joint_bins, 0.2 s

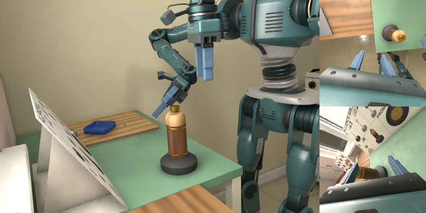R joints 77 41 -116 117 -16 -58 -27, 515 -86 1008, 87 33 -36, 0 -74 -67, 85. L joints 100 31 -93 78 98 -94 -158, 541 170 1146, 0 0 -100, -42 -91 0, 48. Torso joints 507. Base. Camera 966 655 1247, -50 -83 -26, -84 53 -9

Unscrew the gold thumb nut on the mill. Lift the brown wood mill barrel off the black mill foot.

131 120 115 123 106 132 108 197 125 111 127 120 127 131 125 112 128 128 128 128
